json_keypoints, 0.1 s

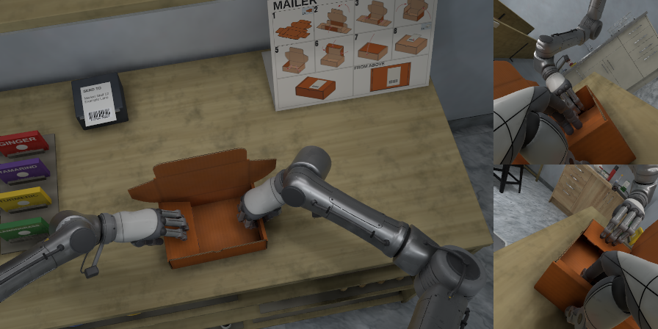R 569 -181 27, 1 0 -100, -8 100 0, 3, tips 18 44 131, 23 64 133, 6 63 133, -11 63 131. L 559 33 63, 1 -42 -91, -2 91 -42, 46, tips 14 -20 134, 25 -82 136, 7 -83 136, -11 -82 131. Base. Camera 162 -68 1298, 40 -8 -91, -20 -98 0
{"right": {"points": [568.5, -181.2, 147.1, 570.4, -192.7, 27.1, 568.4, -169.4, 27.2], "thumb": [17.7, 44.0, 131.1], "index": [23.3, 63.8, 133.4], "middle": [6.2, 63.5, 133.5], "ring": [-11.3, 62.7, 131.0]}, "left": {"points": [558.3, 83.9, 171.8, 558.4, 63.2, 49.0, 559.8, 3.2, 77.0], "thumb": [13.5, -19.8, 134.3], "index": [25.2, -81.7, 135.9], "middle": [6.6, -82.7, 135.9], "ring": [-11.2, -81.7, 131.2]}, "base": [0.0, 0.0, 0.000]}

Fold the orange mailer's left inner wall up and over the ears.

{"right": {"points": [568.3, -181.1, 144.2, 570.0, -191.3, 24.2, 568.3, -171.4, 24.2], "thumb": [19.7, 67.0, 119.5], "index": [22.1, 48.5, 127.3], "middle": [6.1, 58.2, 131.2], "ring": [-11.3, 61.6, 130.8]}, "left": {"points": [558.6, 83.5, 170.7, 558.6, 62.3, 48.3, 560.0, 3.8, 75.4], "thumb": [13.1, -20.0, 134.3], "index": [25.1, -80.8, 135.4], "middle": [7.2, -81.2, 136.2], "ring": [-11.2, -82.2, 131.2]}, "base": [0.0, 0.1, 0.000]}
